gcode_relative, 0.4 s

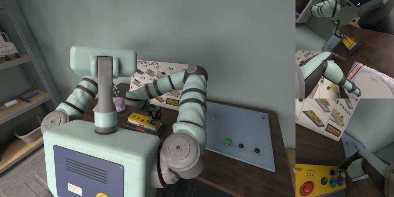R 474 -33 820, 5 -2 -100, 64 -76 5, 2, tips 14 30 105, 19 44 106, 3 47 105. L 583 307 879, 0 -1 -100, 13 99 -1, 81, tips 13 10 103, 18 -89 104, 3 -90 105. Base. Camera -127 -263 1342, 78 34 -52, 35 -93 -9

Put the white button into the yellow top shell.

T1 G91 G1 X0.0 Y0.8 Z-6.4 A0.0 B0.0 C0.0 S0.5
